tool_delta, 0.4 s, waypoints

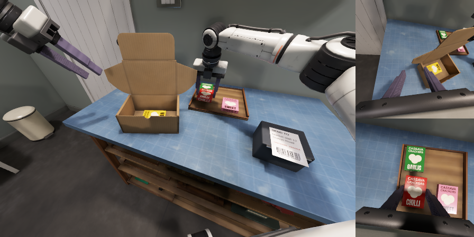R 143 302 537, 9 96 26, 94 0 -34, 72. L -298 149 407, 38 82 43, 92 -28 -28, 62. Base. Head -13 41. Camera 353, 0 66 75, 100 0 0

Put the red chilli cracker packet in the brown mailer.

R486545469501500496496 L500500500
